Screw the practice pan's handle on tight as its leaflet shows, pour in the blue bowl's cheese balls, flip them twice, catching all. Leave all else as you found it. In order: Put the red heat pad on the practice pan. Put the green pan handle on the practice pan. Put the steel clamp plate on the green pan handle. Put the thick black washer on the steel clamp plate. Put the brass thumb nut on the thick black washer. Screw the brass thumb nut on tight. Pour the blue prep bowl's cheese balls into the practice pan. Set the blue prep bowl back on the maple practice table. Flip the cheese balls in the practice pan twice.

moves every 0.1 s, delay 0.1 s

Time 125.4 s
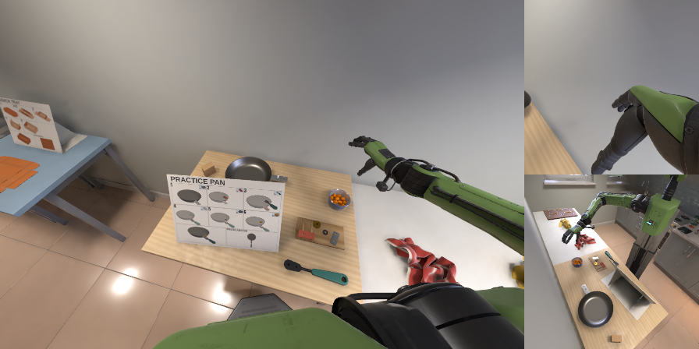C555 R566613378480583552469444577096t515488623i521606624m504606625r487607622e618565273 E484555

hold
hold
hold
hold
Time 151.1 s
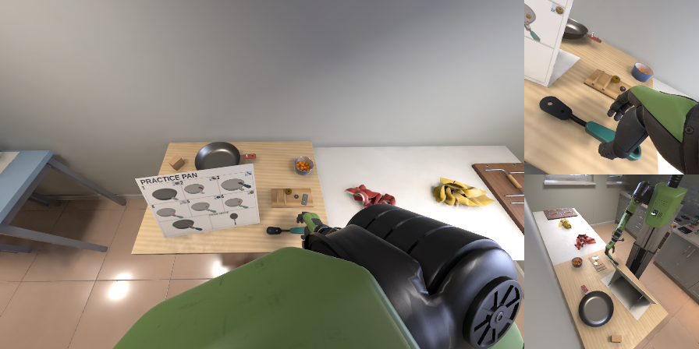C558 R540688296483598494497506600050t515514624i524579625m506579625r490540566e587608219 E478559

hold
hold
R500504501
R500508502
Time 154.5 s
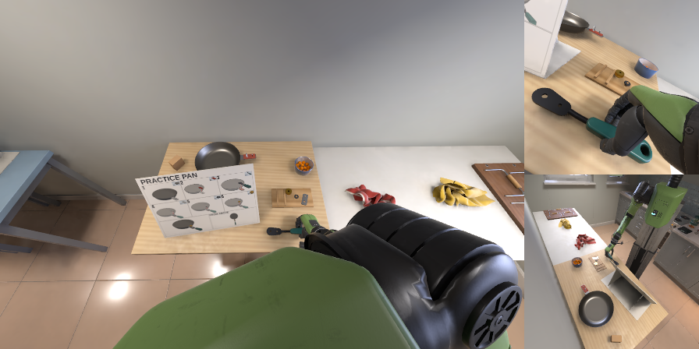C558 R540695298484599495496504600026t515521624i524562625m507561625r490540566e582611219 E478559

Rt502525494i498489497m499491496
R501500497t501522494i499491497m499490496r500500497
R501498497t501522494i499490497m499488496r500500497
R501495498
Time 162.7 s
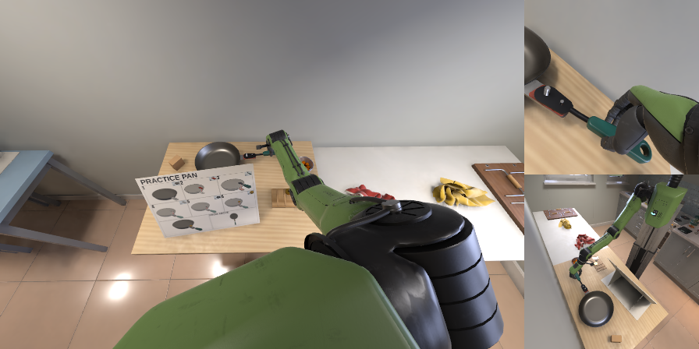C558 R509682397504600499489502599021t515524624i523560625m506560625r489543556e532616305 E478559

hold
Rt500517496i499493498m500491496
R500500500t500506499i500498500m500497499
Rt500499500i500501500m500501500
Rt500498500i500502500m499502500
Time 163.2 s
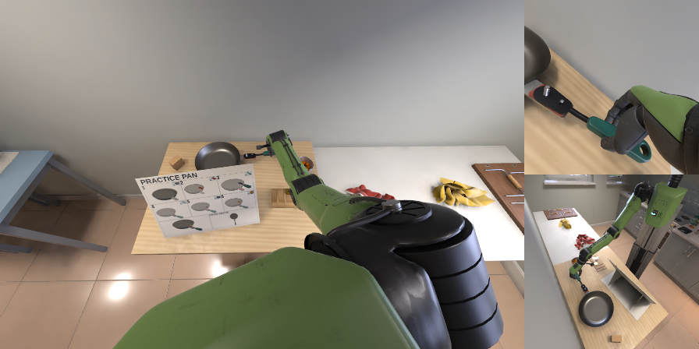C558 R509682397504600499489502599024t515522625i523561625m506562626r489543556e532616305 E478559

Rt500497500i500503500m500503500
Rt500496500i500504500m500504500
Rt500490500i500515500m500515500r500498504
Rt500489500i500517500m500517500r500499505
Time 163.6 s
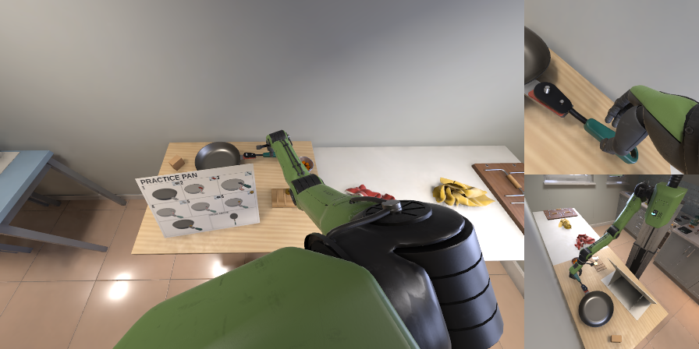C558 R509682397504600499489502599040t515516625i523571625m506572626r489542558e532616305 E478559

Rt500494500i500514500r500499505
Rr501499505
Rt500501500r501499504
Ri500501500r501499504
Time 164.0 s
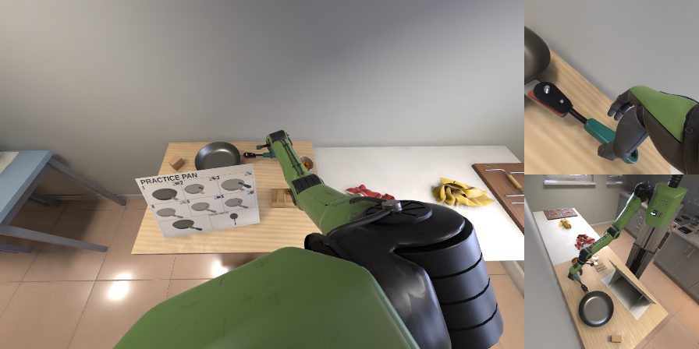C558 R509682397504600499489502599054t515512625i523581625m506581626r490541564e532616305 E478559

hold
hold
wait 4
R500499500
R500493500
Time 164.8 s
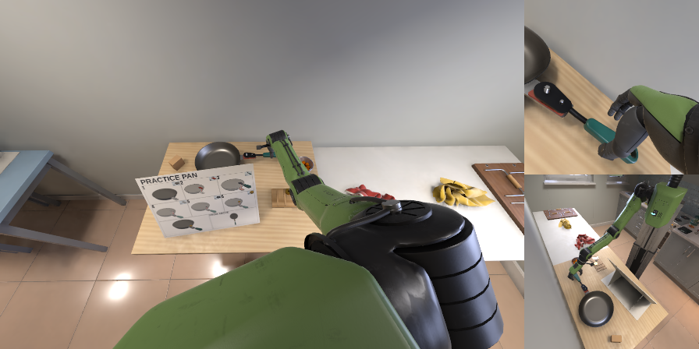C558 R509682397504600499489502599054t515512625i524581625m506581626r490541566e532616305 E478559

R500487500
R500481499502500500500
R503478497505501501500
R512480490513504505500
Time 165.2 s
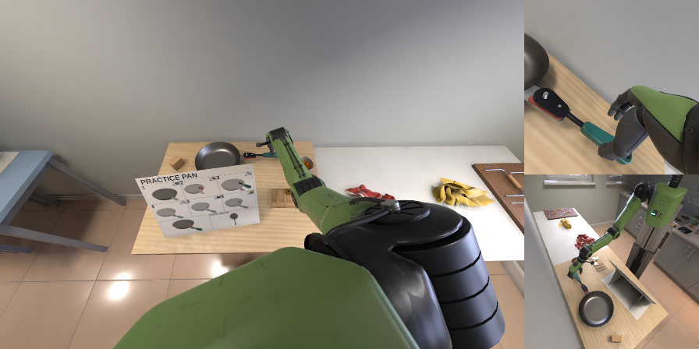C558 R510674396502600504490496599054t515512625i524581625m506581626r490541566e534618302 E478559

R524486480520505510500
R534497468522505512500
R540503463520503513500
R542509461517500512500
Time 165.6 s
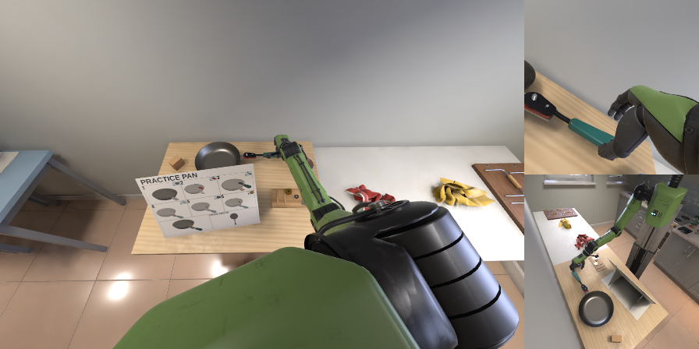C558 R522672387489595530498470595054t515512625i524581625m506581626r490541566e553627280 E478559

R541511461513498512500
R540512461509497511500
R540512461506495511500
R539512461504494510500
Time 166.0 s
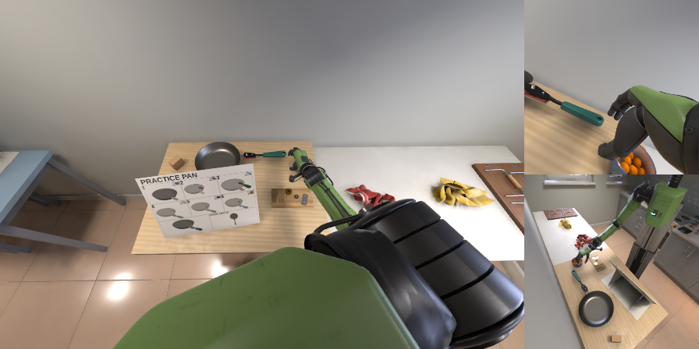C558 R540677369471586543500455589054t515512625i524581625m506581626r490541566e575623263 E478559

R539511461501493509500
R539510461499493509500
R538509461498493509500
R538508461497493508500
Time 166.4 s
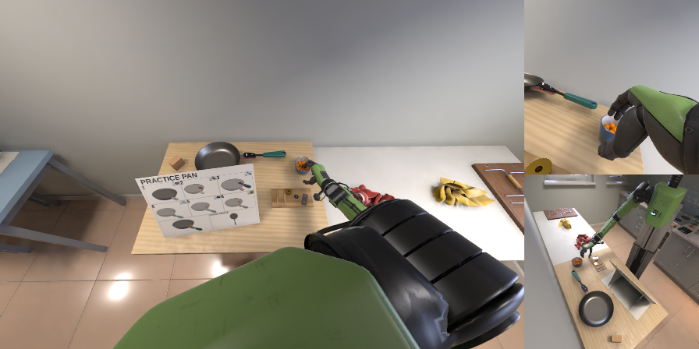C558 R554680355458582539497456590054t515512625i524581625m506581626r490541566e590614255 E478559

R538506461496493507500
R537505460495493506500
R537504460494494506500
R537504460493495506500
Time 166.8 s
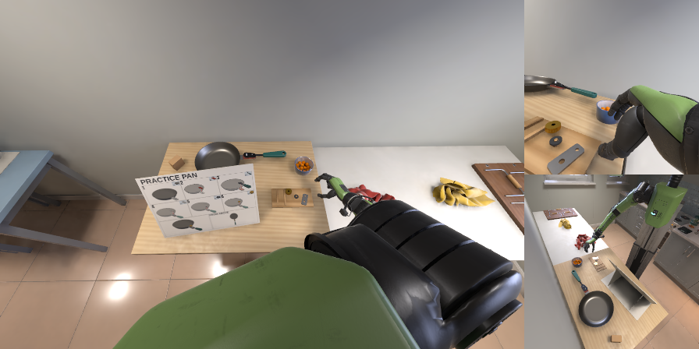C558 R569682338447580529492462592054t515512625i524581625m506581626r490541566e600604252 E478559

R537503460493495505500
R536502460493496504500
R536500460493497503500
R536500460493498503500
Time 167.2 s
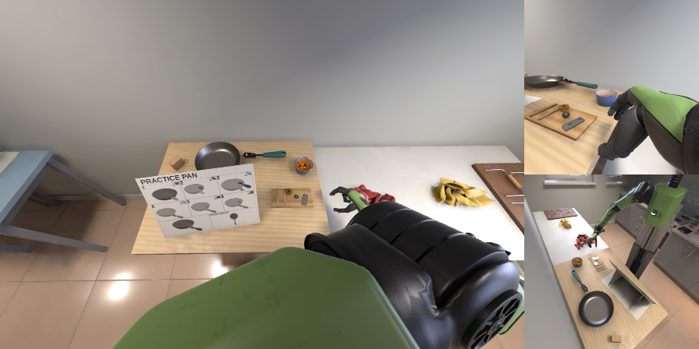C558 R586683319440578516489472595054t515512625i524581625m506581626r490541566e606597249 E478559

R536499460493498502500
R535498460492499502500
R534497460492500501500
R529497465494500500500
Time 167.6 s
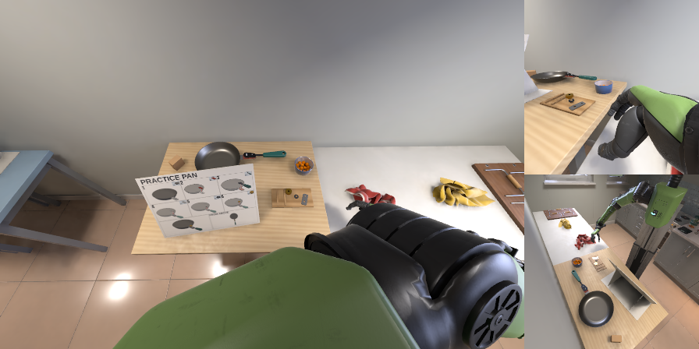C558 R601683302438578508489482598054t515512625i523581625m506581626r490541566e608592247 E478559

R522498474496500500500
R512498485497500500500
hold
hold
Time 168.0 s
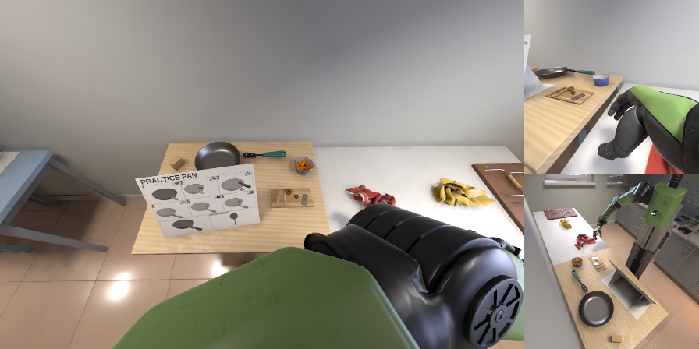C558 R605682297439579505489485598054t515512625i524581625m506581626r490541566e609591245 E478559

R499500501500500500500
hold
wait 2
R499501500
hold
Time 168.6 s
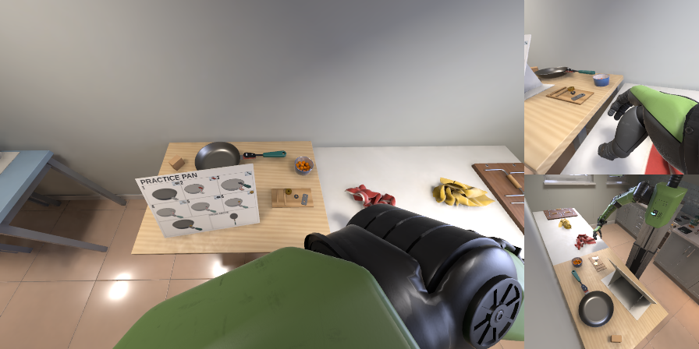C558 R605682297439579505489485598054t515512625i524581625m506581626r490541566e609591245 E478559

hold
hold
B500500502
B499500508
B498500519
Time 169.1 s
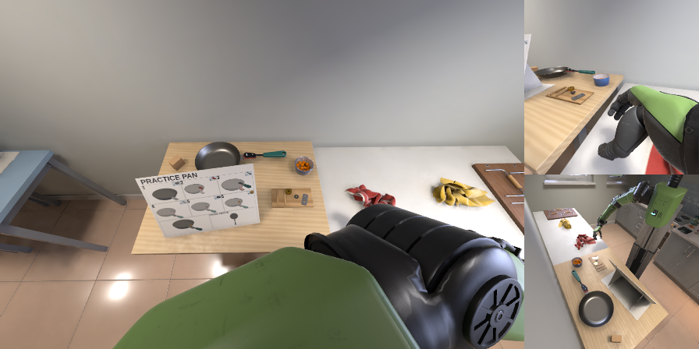C558 R605682297439579505489485598054t515512625i524581625m506581626r490541566e609591245 E478559

B496500530
R499499501 B495500540
B494500548
B494500556
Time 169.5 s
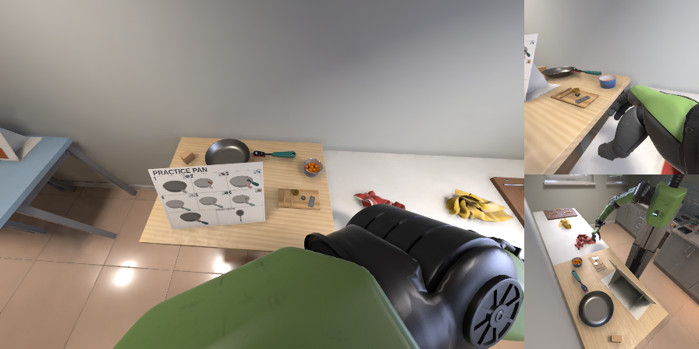C558 R605682297438579505489485598054t515512625i524581625m506581626r490541566e610591244 E478559

B493500564
R499500501 B492499571
B491499576
B491499579
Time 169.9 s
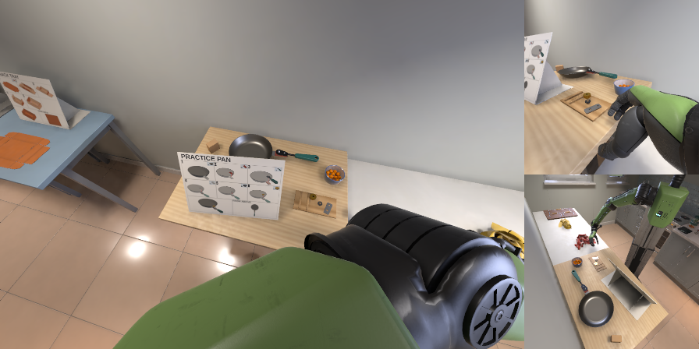C558 R605682297439579505489485598054t515512625i524581625m506581626r490541566e610591243 E478559

B491499581
B490499584
B490499585
B490499584
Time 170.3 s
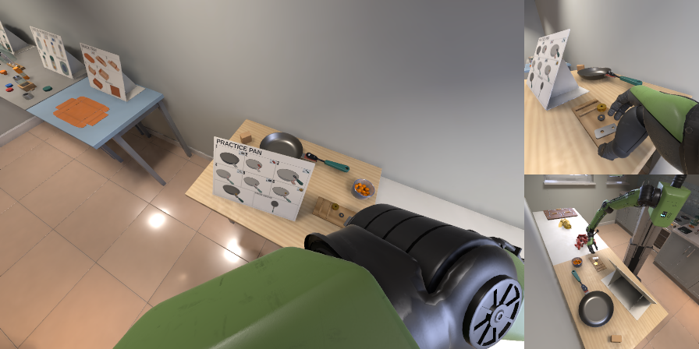C558 R605682297439579505489485598054t515512625i524581625m506581626r490541566e609591245 E478559

B491499581
B491499578
B491499573
B492499567
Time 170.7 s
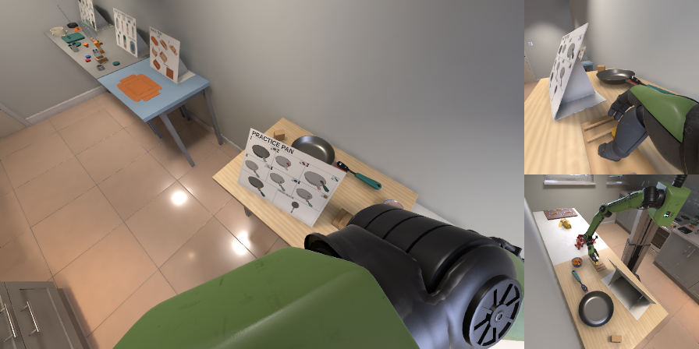C558 R605682297439579505489485598054t515512625i524581625m506581626r490541566e609591245 E478559

B493499560
B494500553
B495500544
R500500499 B496500536
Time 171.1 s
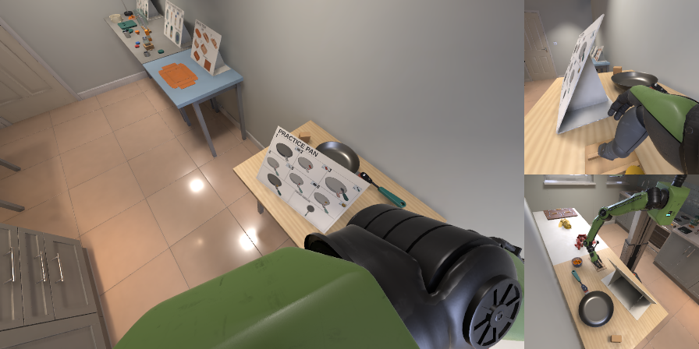C558 R605682297439579505489485598054t515512625i524581625m506581626r490541566e610591244 E478559

B497500526
R501500499 B498500515
R501500499 B499500508
B496500515
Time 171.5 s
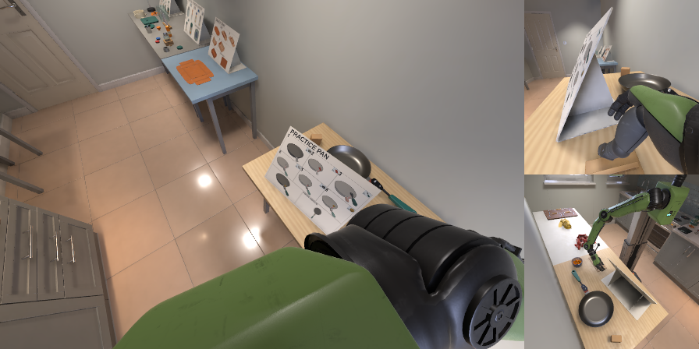C558 R605682297439579505489485598054t515512625i524581625m506581626r490541566e609591245 E478559

B491499532
R499500501 B486499548
B484499554
B485499550
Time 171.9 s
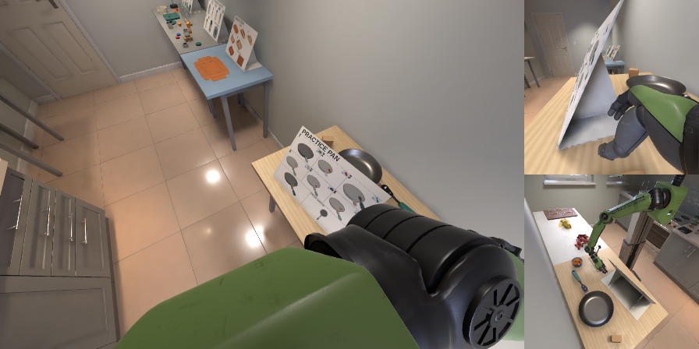C558 R605682297439579505489485598054t515512625i524581625m506581625r490541566e609591245 E478559

B488499537
B494500518
hold
R501500499
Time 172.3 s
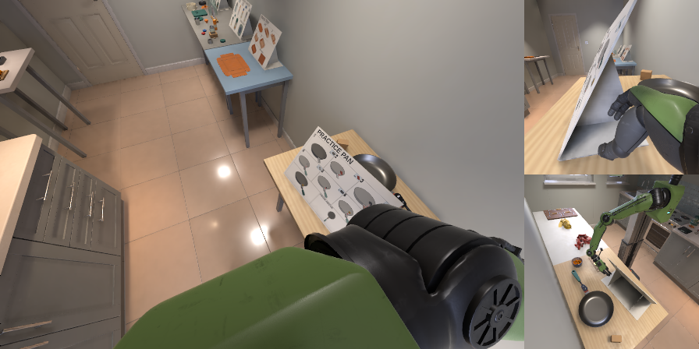C558 R605682297439579505489485598054t515512625i524581625m506581626r490541566e609591246 E478559

R500500500
hold
hold
hold
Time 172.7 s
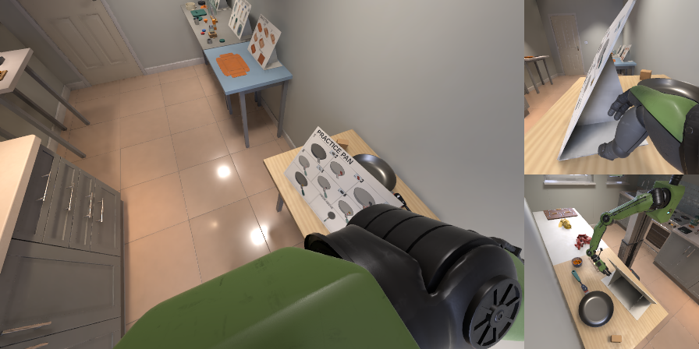C558 R605682297439579505489485598054t515512625i524581625m506581626r490541566e609591245 E478559

E493500
E473498
E441496
E406494
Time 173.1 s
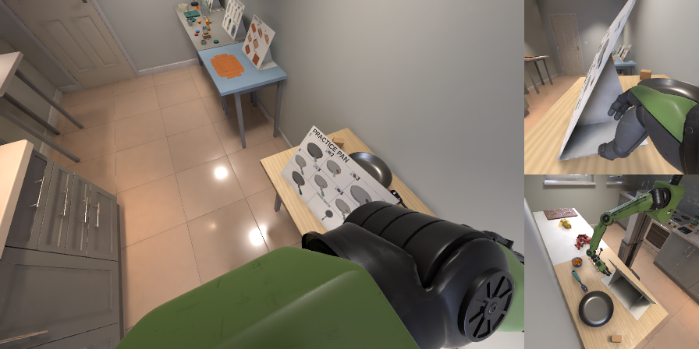C558 R599682306438579500480485597054t515512625i524581625m506581626r490541566e608591255 E473558

E379493
E365492
E367492
E384493
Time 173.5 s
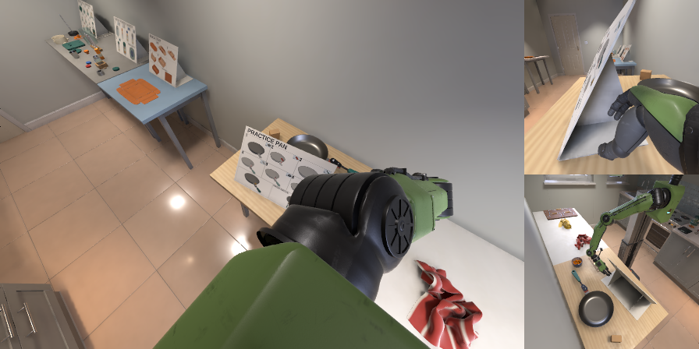C556 R541683349449579466430485569054t515512625i524581625m506581625r490541566e577591311 E439556

E415495
hold
hold
hold
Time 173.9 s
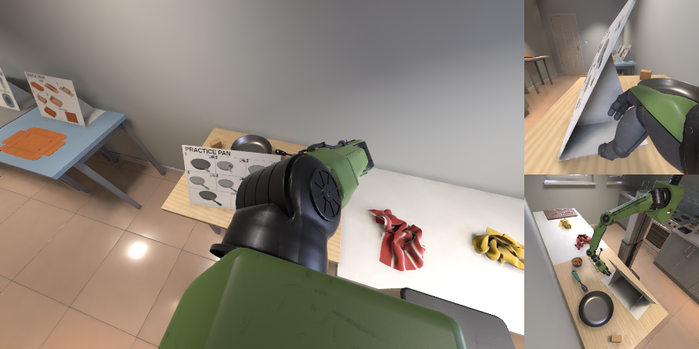C555 R513683355458579455416485552054t515512625i524581625m506581626r490541566e557592326 E426556

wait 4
Ri500501500
Rt500496501i499506501m499491496
Rt500487501i496515501m499477484
Rt500480499i494520499m499467466
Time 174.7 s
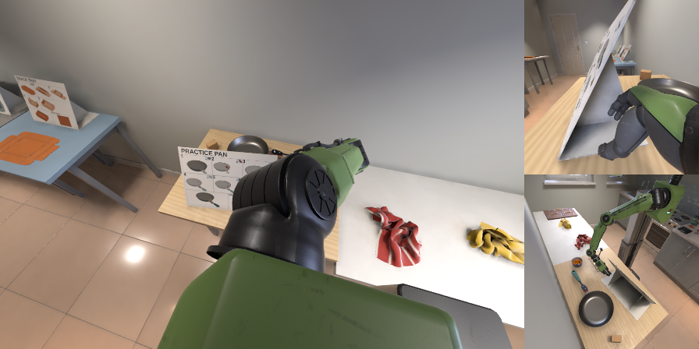C555 R513683355458579455416485552057t515507625i522588627m506571620r490541566e556592327 E426556

Rt501481497i494518497m501472456
Rt500487497i495510497m501485470
hold
Rm500499494
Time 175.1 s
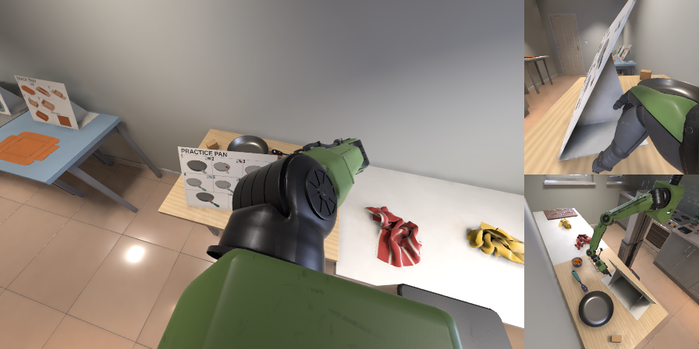C555 R513683355458579455416485552070t515489623i516605624m506543579r490541566e556592327 E426556

Rt500499500m500500495
hold
hold
R506500498501499499500t500515502i500485502
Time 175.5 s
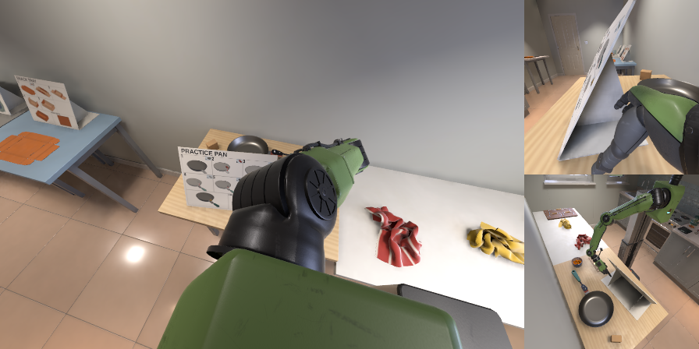C555 R513683355458579455416485552072t515487623i515606623m506543574r490541566e556592327 E426556

R513500496502498499500t500517500i500482497
R521500494503497498500t500516498i500484495
R528501492504496497500t500510492i500487485
R538500488505494496500t501512484i501488486
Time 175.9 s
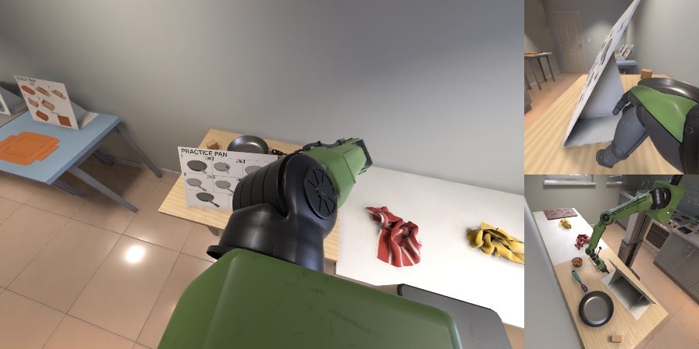C555 R521683353462582456413485547042t515506621i515584618m506543574r490541566e559590325 E426556

R548500485507493495500i501489490
R554500484508492494500t501511490i501497496
R554500484509493493500t500504496i500497499
R554500483509493493500t500503499
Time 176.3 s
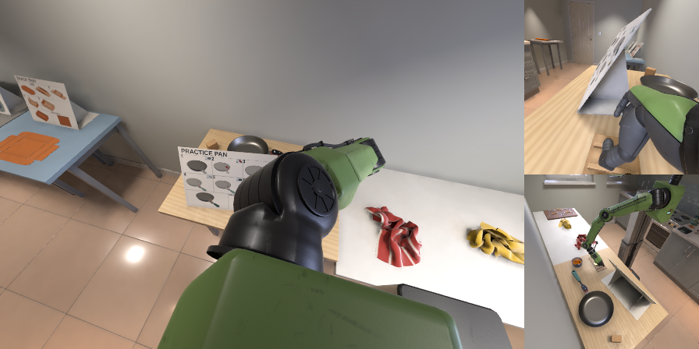C555 R542684347473589463408488537025t516519607i516575608m506543574r490541566e564587322 E426556

R553501483510493492500t500500499
R550503483511493492500t500503499i500497499m500500499r500500499
R545505485512493492500t500500499i500499500m500501500r499500500
R533510488511495493500t500503500i500497499m500500499r500500499
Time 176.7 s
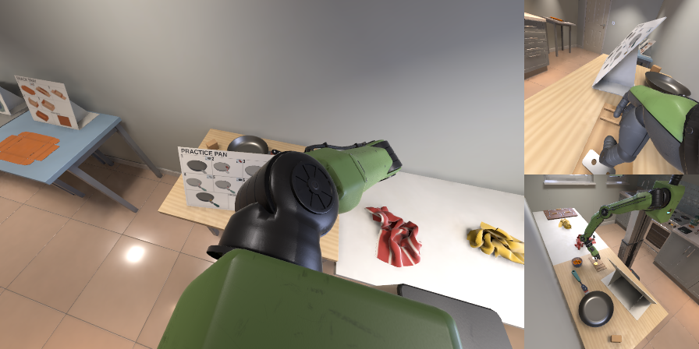C555 R566686340488597477403494525022t516520606i517572607m506544574r490541565e569585316 E426556

R520514493510497494500t500499500i500499500m500500501r500500501
R508516496507499496500t500502500i500497499m500500499r500500499
R502514499505501497500t501500500i500502500m500500501r500500501
R500509500i500502501
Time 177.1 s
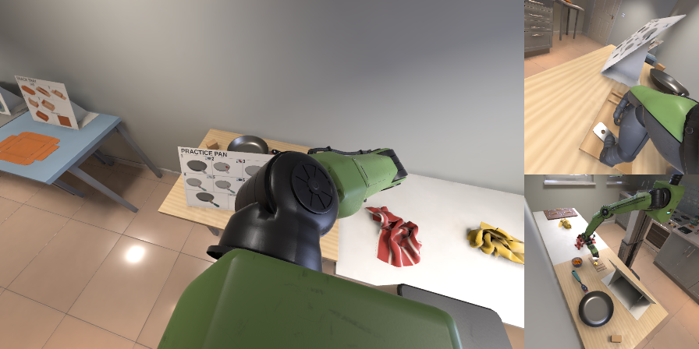C555 R570692339493599486403496523020t516522606i517570607m506543573r490541565e570588312 E426556

hold
hold
hold
R500504500501501499500
R500508500502502499500
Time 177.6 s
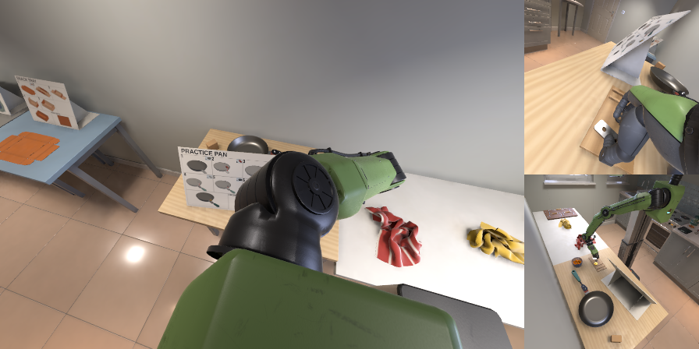C555 R570693339494599488403497524021t517521606i517572608m506543574r490541566e570589312 E426556

R500511499503503499500
R500512499503503499500
R500511499503502499500
R500509499503501499500
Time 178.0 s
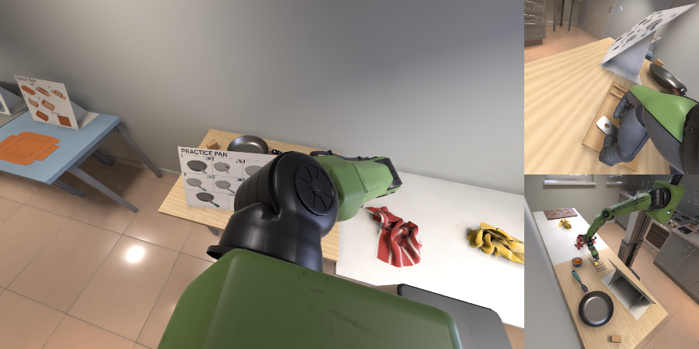C555 R570698339495600492404497528021t517521606i517572608m506543574r490541566e569593309 E426556

R500507500502501499500
R500505500501501499500
R500503500
Ri499500500
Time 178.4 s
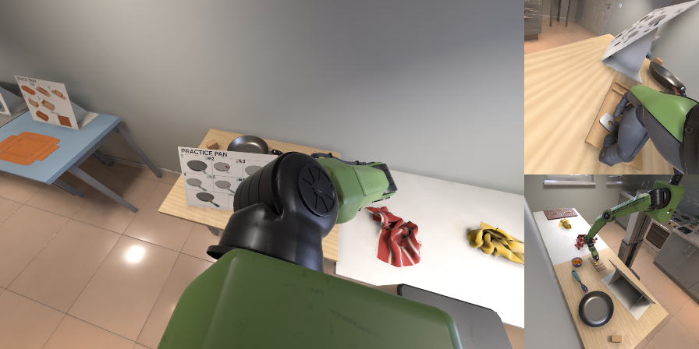C555 R570699340495600494404497529021t517522606i517572608m506543574r490541566e568595309 E426556

Rt500500501
hold
hold
Rt500502501i499498500
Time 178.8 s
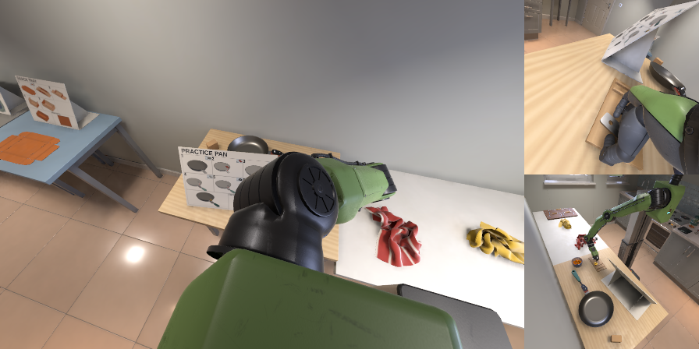C555 R570699340496600494404497528021t516522606i517572608m506543574r490541566e568595309 E426556

Rt501504501i500495500
hold
Ri501495500
Ri500495500
